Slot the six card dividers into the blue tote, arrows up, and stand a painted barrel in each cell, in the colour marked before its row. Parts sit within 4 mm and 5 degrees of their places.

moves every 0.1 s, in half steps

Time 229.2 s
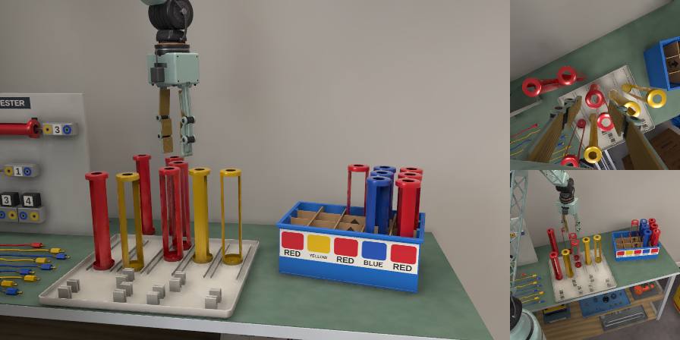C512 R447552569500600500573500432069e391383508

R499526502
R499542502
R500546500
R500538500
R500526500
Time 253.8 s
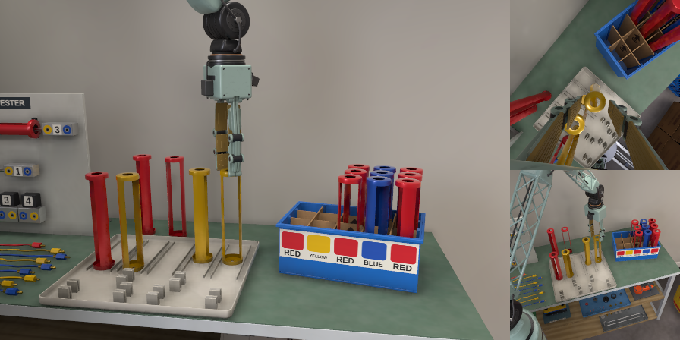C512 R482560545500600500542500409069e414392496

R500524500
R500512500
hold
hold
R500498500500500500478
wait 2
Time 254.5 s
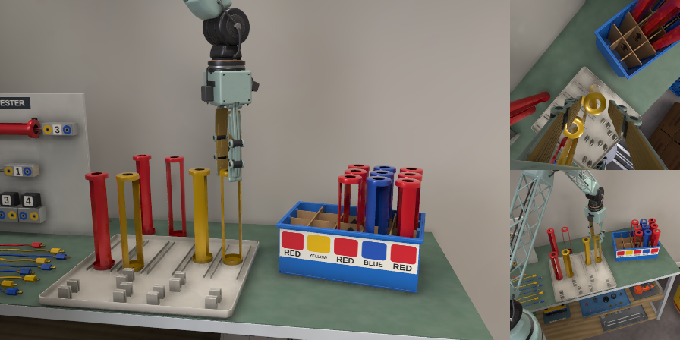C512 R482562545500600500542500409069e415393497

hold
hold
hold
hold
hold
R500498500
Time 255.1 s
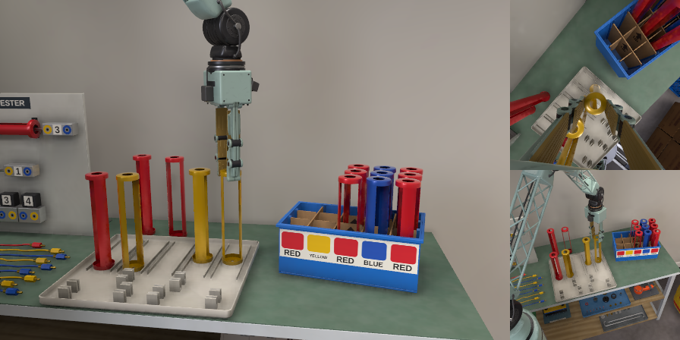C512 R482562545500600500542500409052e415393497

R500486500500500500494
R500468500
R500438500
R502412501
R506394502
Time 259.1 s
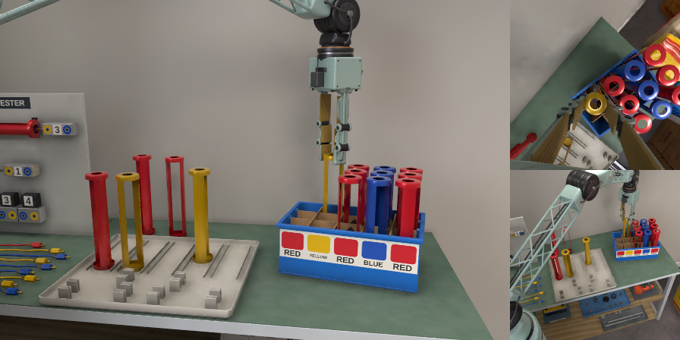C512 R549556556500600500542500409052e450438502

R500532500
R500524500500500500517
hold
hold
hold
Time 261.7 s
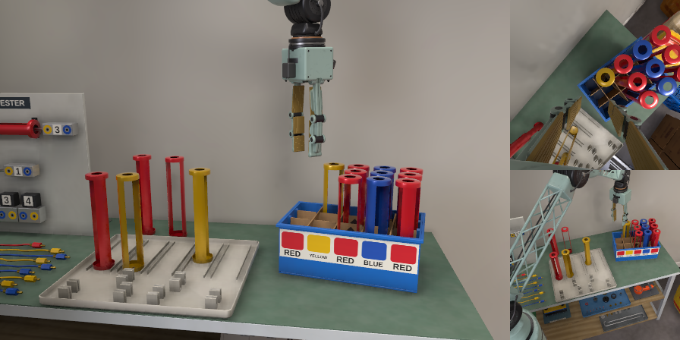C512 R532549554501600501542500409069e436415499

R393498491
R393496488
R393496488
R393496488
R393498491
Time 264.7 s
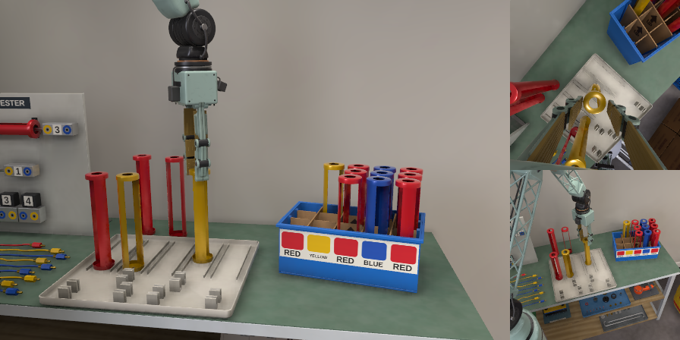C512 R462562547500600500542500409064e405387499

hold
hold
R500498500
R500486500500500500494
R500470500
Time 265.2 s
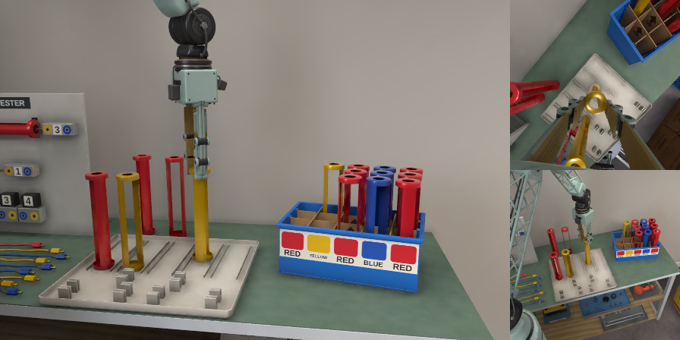C512 R462562547500600500542500409052e404386499

R500440500
R502416501
R503396500
R508394499
R520398497
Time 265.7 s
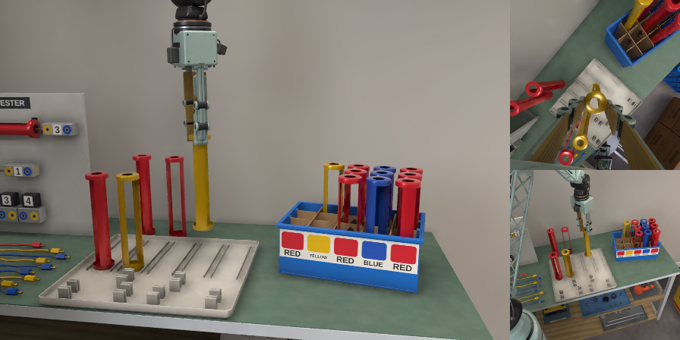C512 R463540547500600500542500409052e395377491

R531406499
R544430499
R555456497
R575482494
R590496494
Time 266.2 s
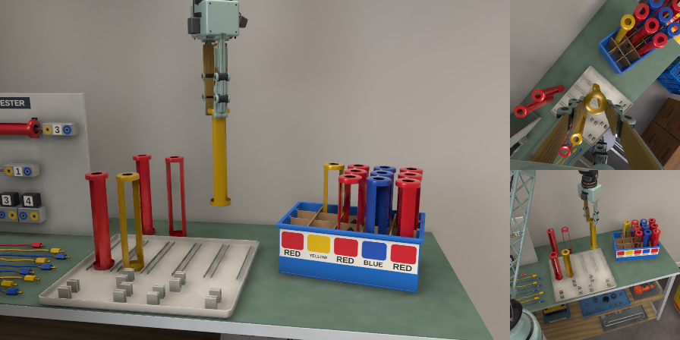C512 R478523546499600500542500409052e397376487

R603502494
R609504493
R610502491
R613502491
R612500493
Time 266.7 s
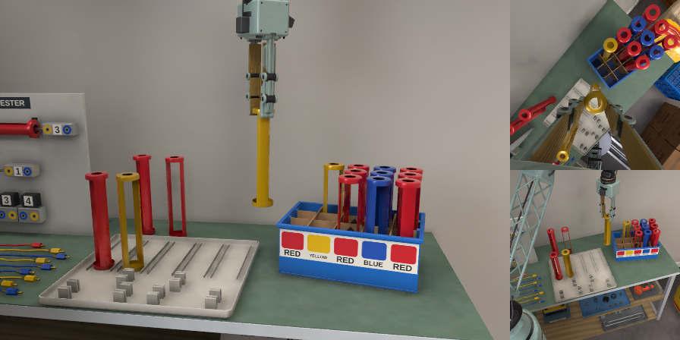C512 R506524544498600499542500409052e414388489

R612502493
R612502493
R610502491
R605502492
R593502494
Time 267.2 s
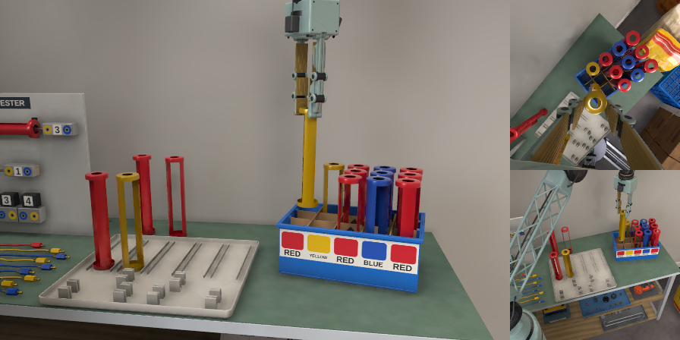C512 R534524542498600500542500409052e433405490

R574508496
R552514497
R531516499
R514514501
R502510501
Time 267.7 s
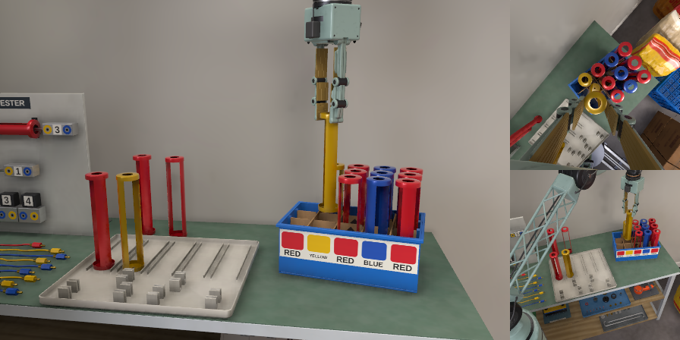C512 R544527541500600500542500409052e441415490

R499506502
hold
R500500500
hold
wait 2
R497504500
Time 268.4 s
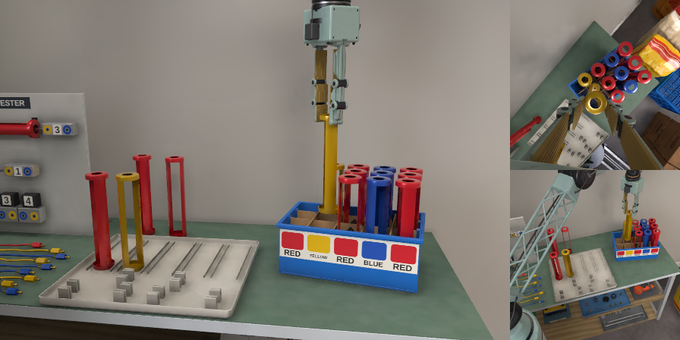C512 R543528541500600500542500409052e441415490

R497508500499500502500
R497516500
R500522500
R498536499
R500548500
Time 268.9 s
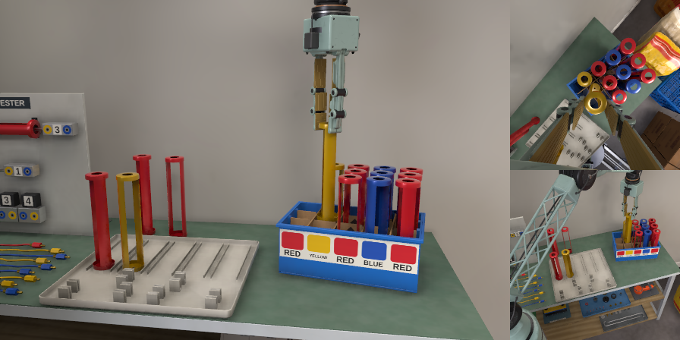C512 R543534541499600499542500409052e442417491

R500566500
R500580500
R500586500
R500582500
R500566500
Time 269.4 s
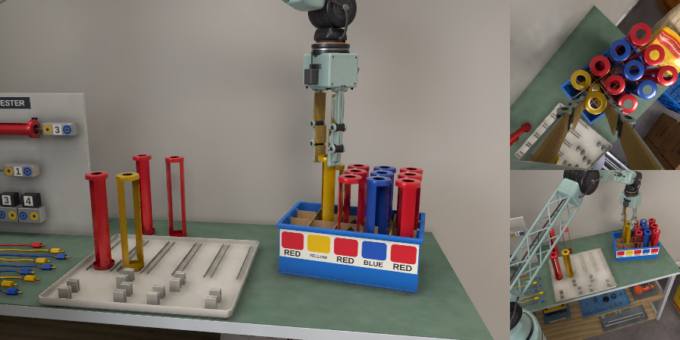C512 R543555541499600499542500409052e446424493

R500548500
R498532499
R500522500498500499516
R500510500
hold
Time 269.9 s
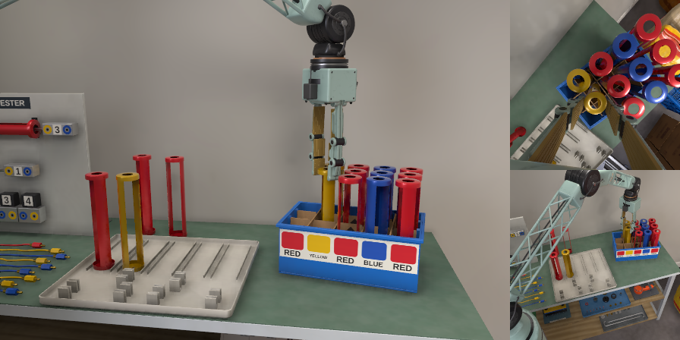C512 R543562542499600499542499409064e448428494

hold
hold
hold
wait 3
R500488500
R498472499
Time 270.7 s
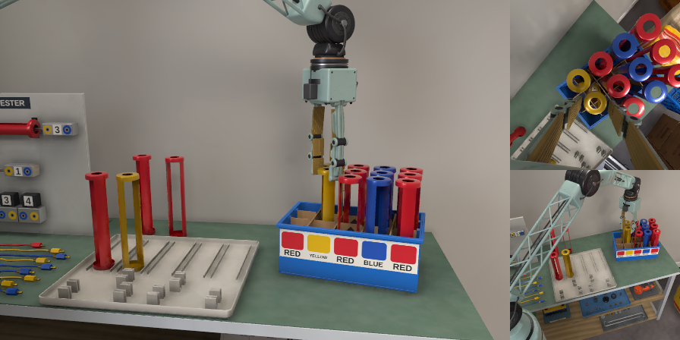C512 R543561541499600498542499409069e447427494

R496452499
R491444498
R474456498
R454472497
R426486498
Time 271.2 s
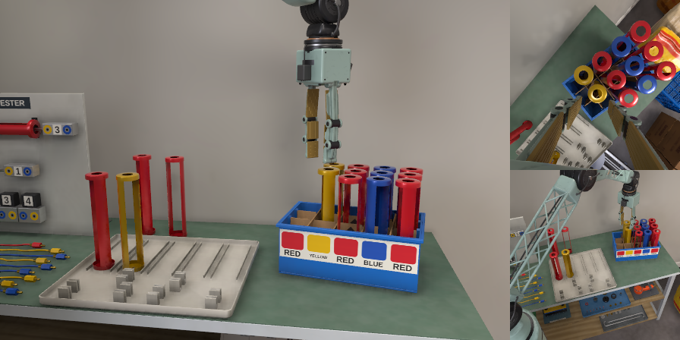C512 R538550541500600499542499409069e442418493

R405494495
R394498494
R391496494500500503500
R390496496
R388496495
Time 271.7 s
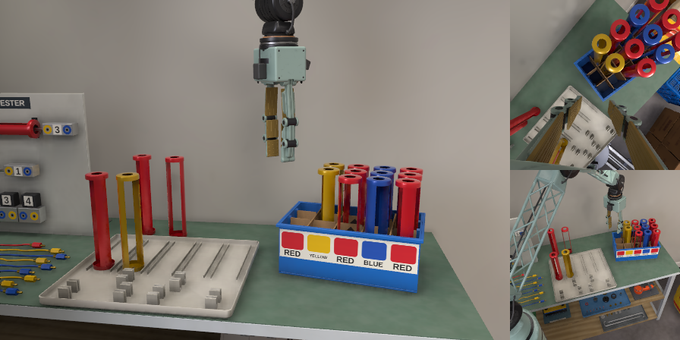C512 R511549540501600500542499409069e425399491

R390498496
R391500494
R392498496
R391498494
R391498494
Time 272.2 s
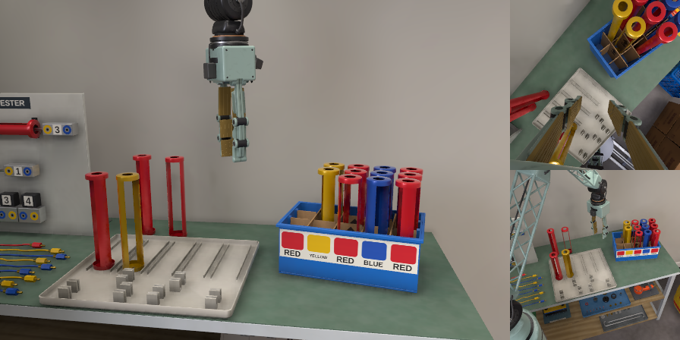C512 R483549538501600500542499409069e409385490

R391498494
R391496497500500503500
R391498497
R391498494
R391498494
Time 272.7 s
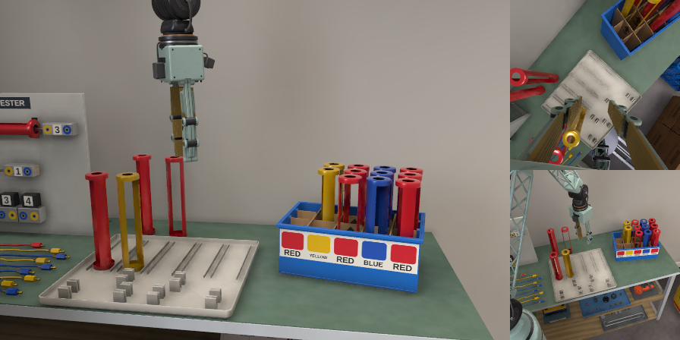C512 R457548537502600500542499409069e393374488

R391498494
R392498496
R400500496
R408500498
R428506498
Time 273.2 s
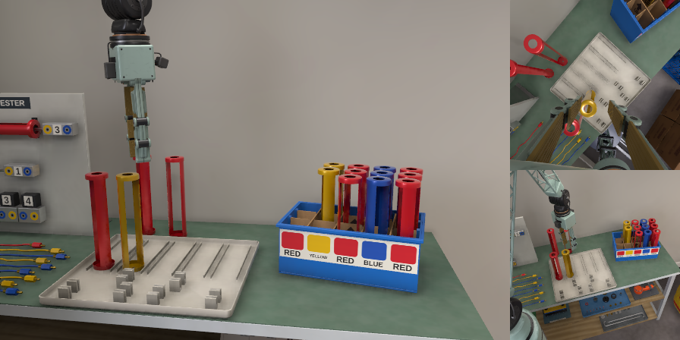C512 R428548535502600500542499409069e378367487

R450512499
R473518499
R489518501
R497512500
hold
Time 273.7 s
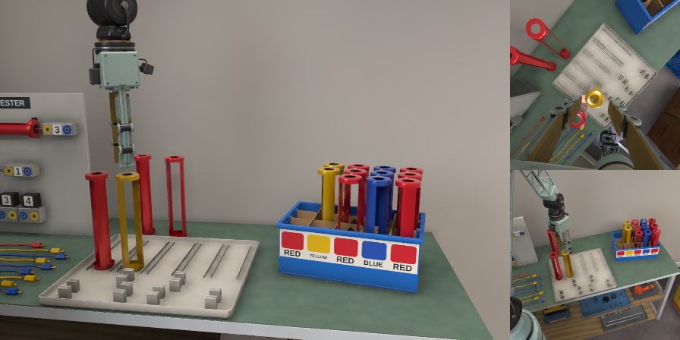C512 R420551535501600500542499409069e376367489

hold
hold
R502512501
R500526500
R500542500
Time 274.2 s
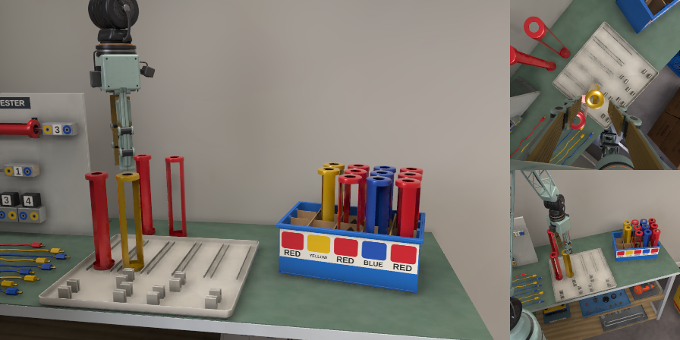C512 R420553535500600500542500409069e378368491

R499546502
R499538502
R500526500
hold
hold
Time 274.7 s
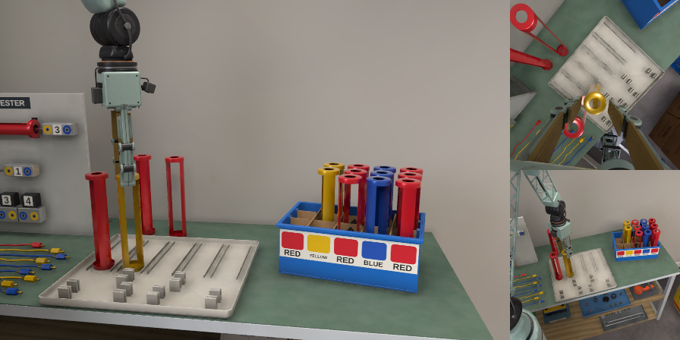C512 R420562535500600500542500409069e383373496

R500500500
R500500500500500500478
hold
hold
hold
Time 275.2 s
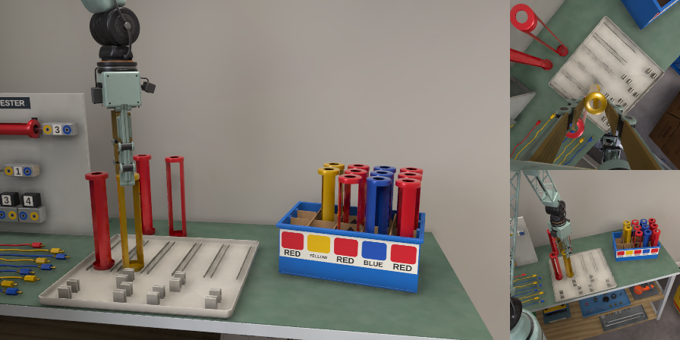C512 R420562535500600500542500409054e383373496

hold
hold
R500498500
R500486500
R500468500
R500438500
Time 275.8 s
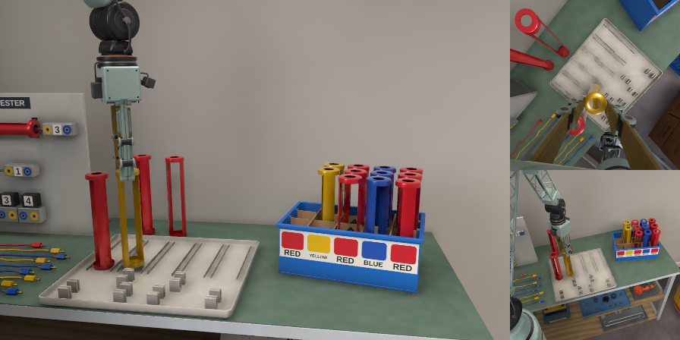C512 R420558535500600500542500409053e381371494

R503412500
R508396499
R518392499
R538400496
R558412497
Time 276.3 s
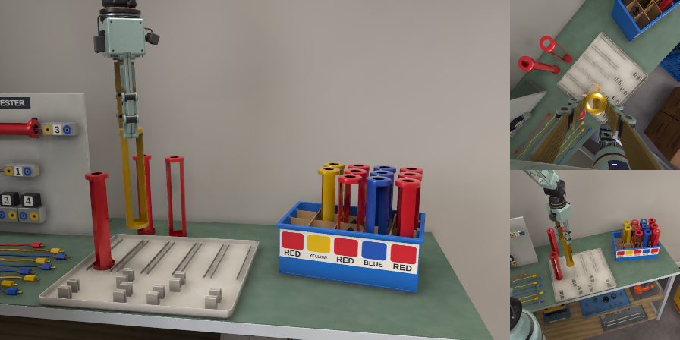C512 R424534535500600500542500409053e369361479

R582438495500500500500
R599458493
R610480491
R613494491
R615502492
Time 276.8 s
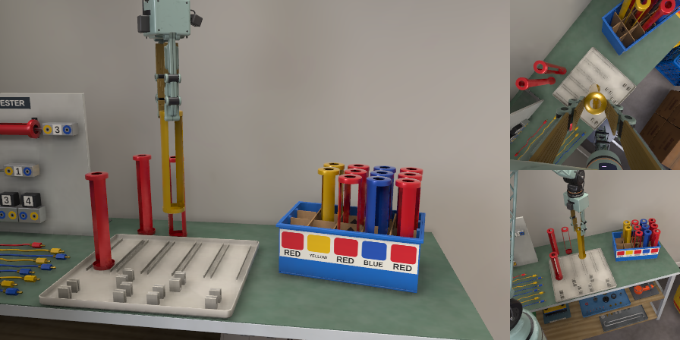C512 R452524533498600500542501409053e379364476

R616502491
R616502491
R616502491
R615502492
R615502492
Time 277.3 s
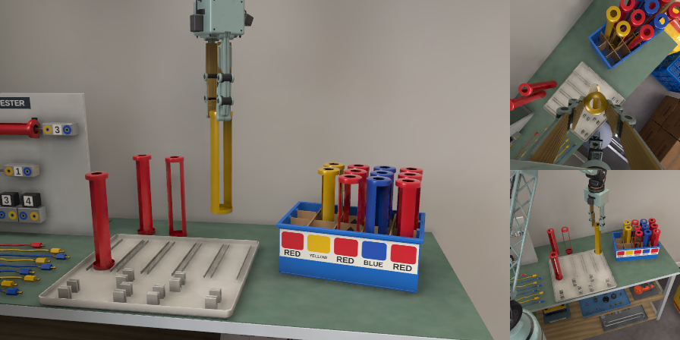C512 R481524531498600500542501409053e397373479

R617502492
R617502492
R616502491
R615504492
R616504491
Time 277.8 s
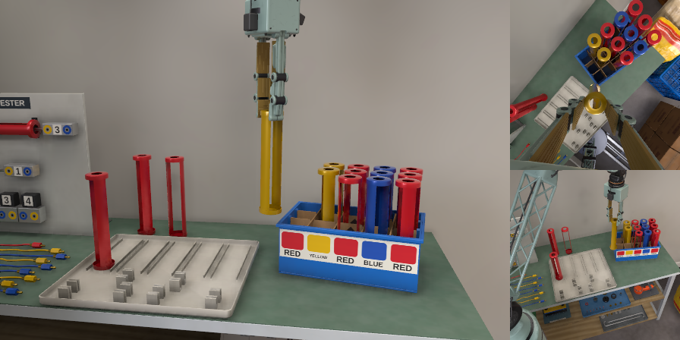C512 R511524528498600500542501409053e416386480

R615504492
R609502493
R598504494
R579508495
R558514497
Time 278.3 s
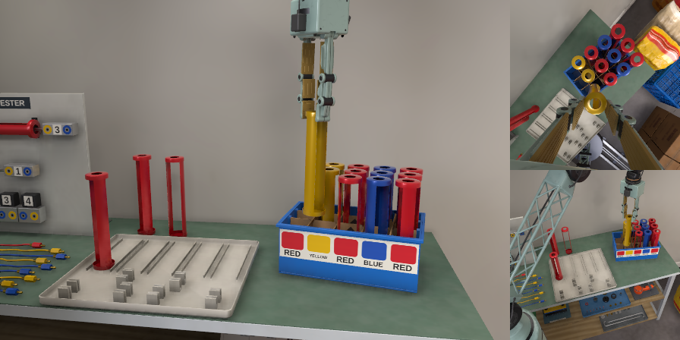C512 R534524527498600500542501409053e433401481

R531516499
R513516500
R504512501
R502508501
R500504500
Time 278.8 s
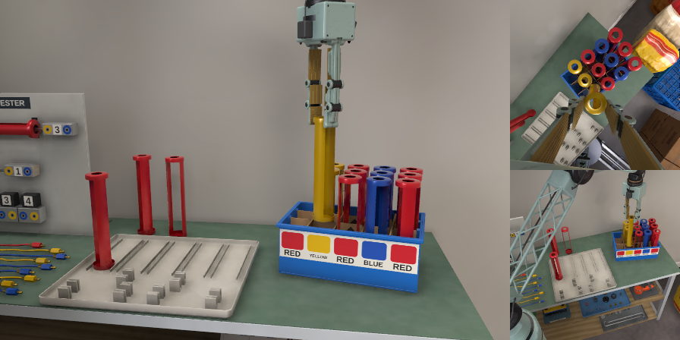C512 R538528526500600500542500409053e436404481

hold
hold
R500504497
R496508495
R495516496
R498522499
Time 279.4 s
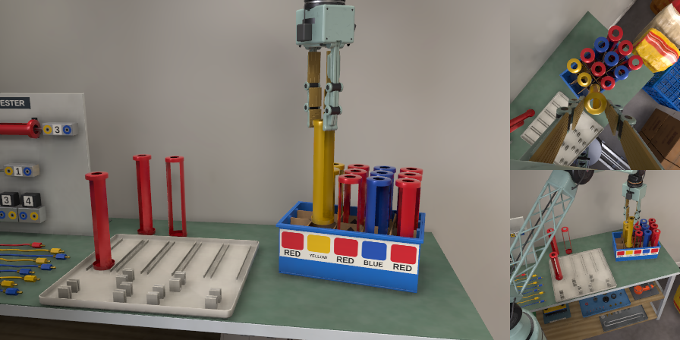C512 R537529526500600500542500409053e436404481

R500536500
R502548501
R500566500
R500580500
R500588500
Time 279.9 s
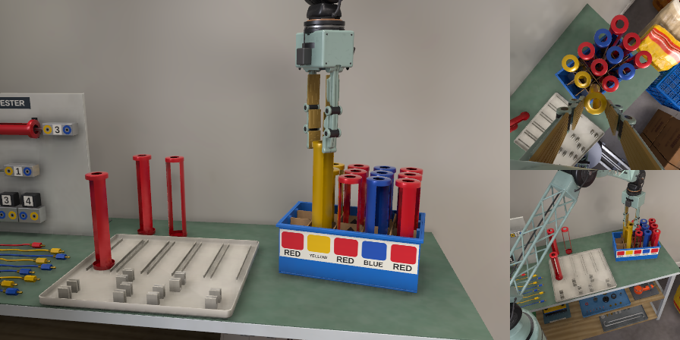C512 R537544526500600500542500409053e440410483

R500580500
R500564500
R500548500
R500532500
R498522499500500500516
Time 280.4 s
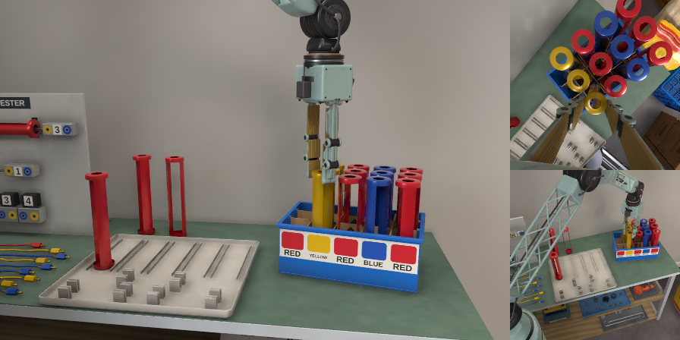C512 R538560526500600500542500409053e444416485

R500512500
hold
hold
hold
hold
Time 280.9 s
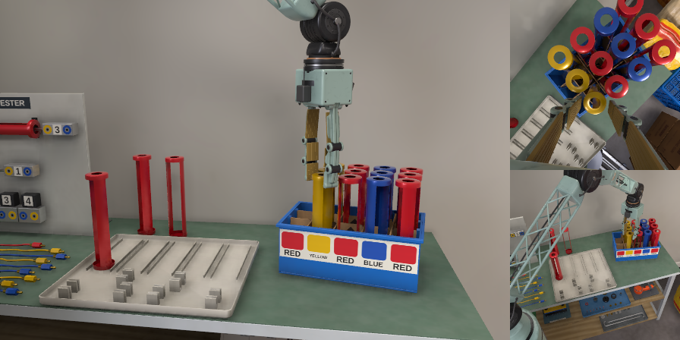C512 R538562526500600500542500409069e445417485

hold
hold
hold
hold
R500486500
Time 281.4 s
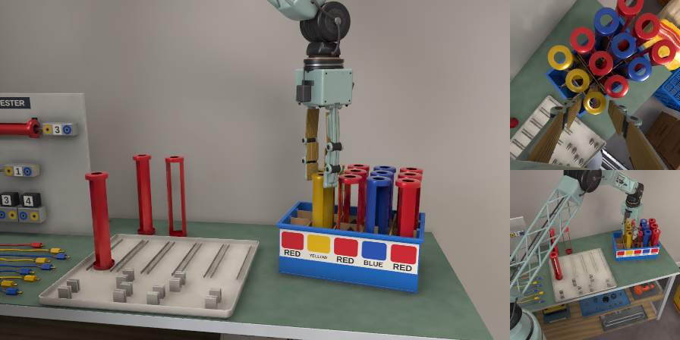C512 R538561526500600500542500409069e445417485

R500470500
R496450502
R490444507
R473456519
R453474532
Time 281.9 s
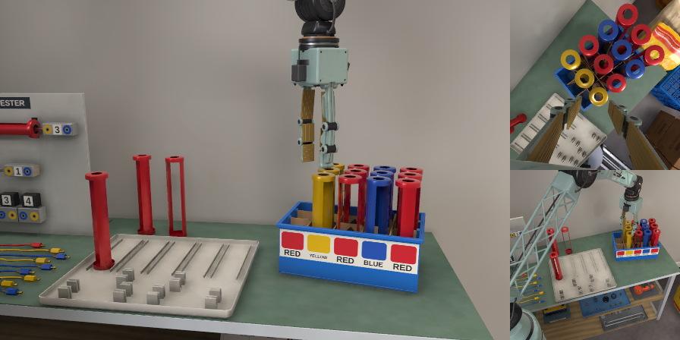C512 R534550528500600500542500409069e440411484

R431492550
R415496561
R406498566
R407498565
R404498565
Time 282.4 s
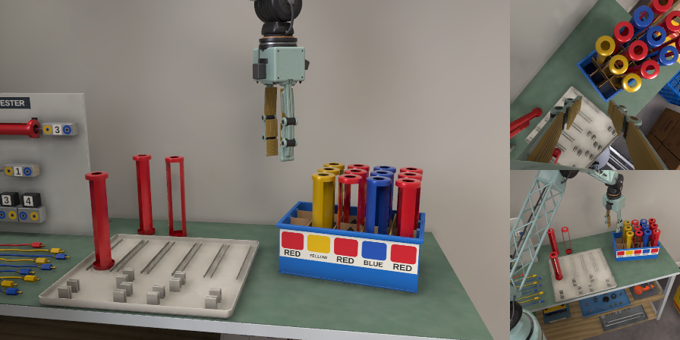C512 R511549544501600500542499409069e427401493

R404498565
R406500566
R406500566
R407498565
R407500565
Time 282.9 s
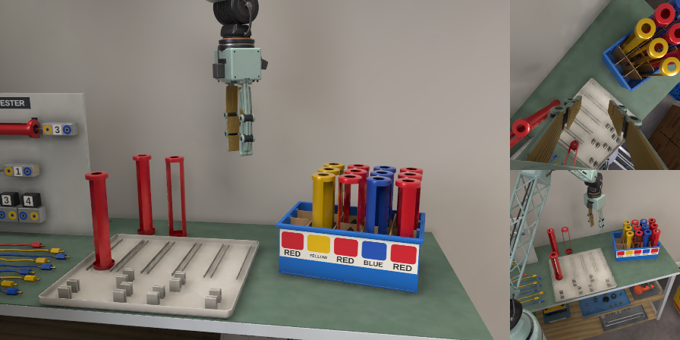C512 R487549561501600499542499409069e413394502

R406498566
R406498566
R404500565
R406500566
R406500566
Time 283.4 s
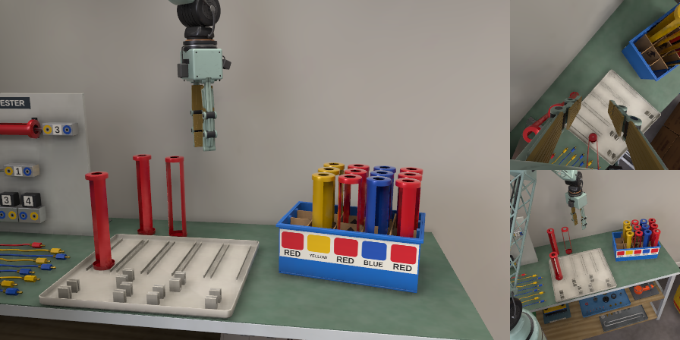C512 R462549578501600499542499409069e399391511

R409498566
R412498561
R418500558
R435506546
R454512533
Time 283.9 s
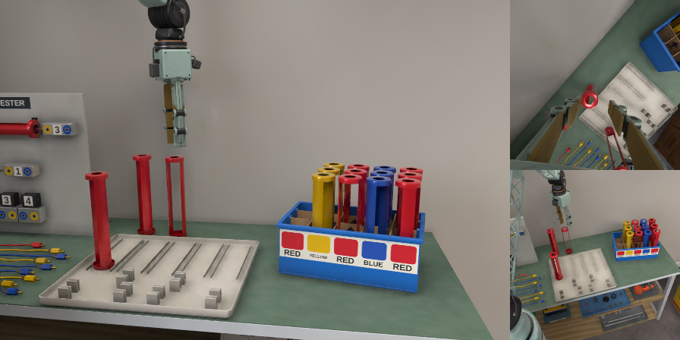C512 R441549593501600499542499409069e387389520

R474518518
R490518507
R499512502
hold
R500500500
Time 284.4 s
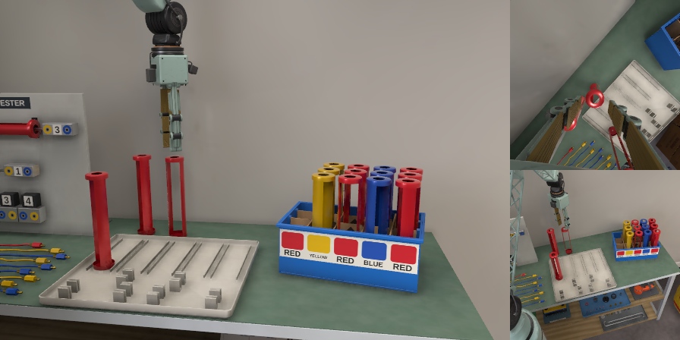C512 R439552594500600499542500409069e387391522

hold
R500502500
R500512500
R500526500
R502540501
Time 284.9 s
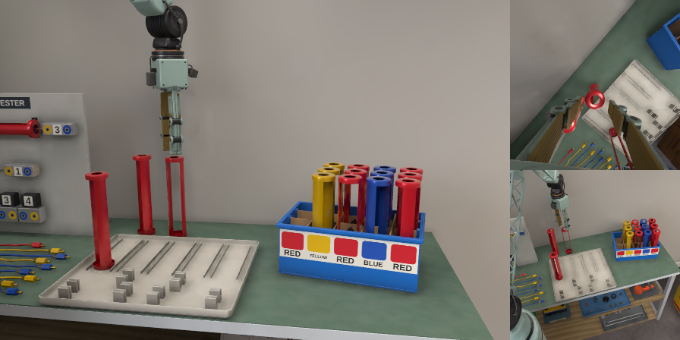C512 R439556595500600500542500409069e388392523

R500546500
R500540500
R500526500
R498510499
hold
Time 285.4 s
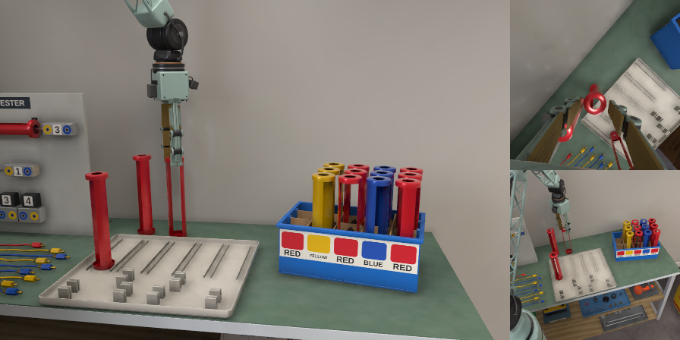C512 R439563595500600500542500409069e390396526

R500500500
R500500500501500498478
hold
R500500500
hold
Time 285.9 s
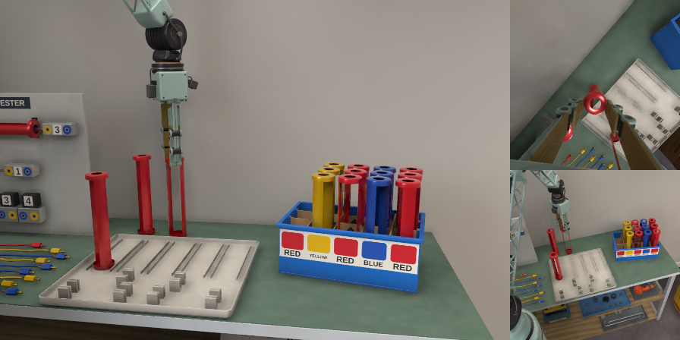C512 R439563595500600500542500409053e390396526

hold
hold
R500498500
R500488500500500500494
R500470500
R500442500
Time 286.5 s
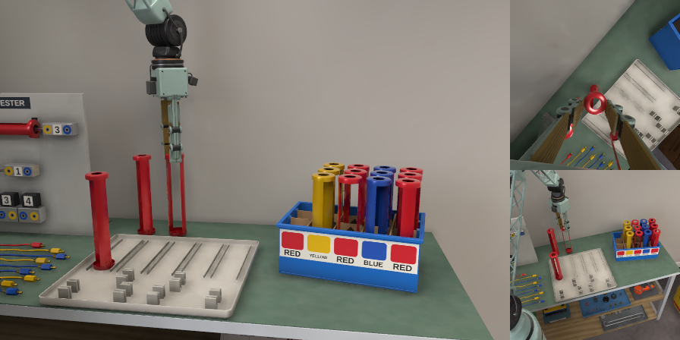C512 R439559595500600500542500409052e389394525

R501416498
R505400496
R516396495
R534402488
R552412482
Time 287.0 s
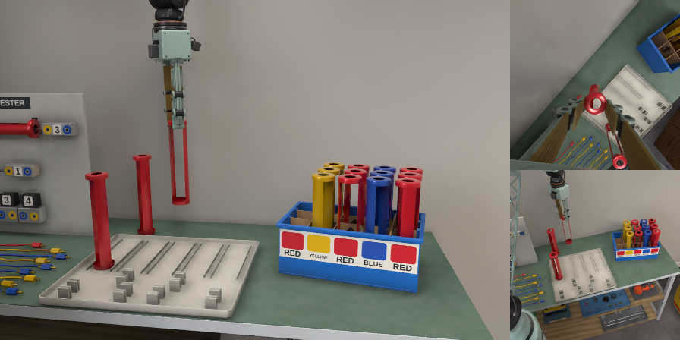C512 R444534593501600500542500409052e384384515

R571430476
R588446471
R598470467
R602486465
R604496466
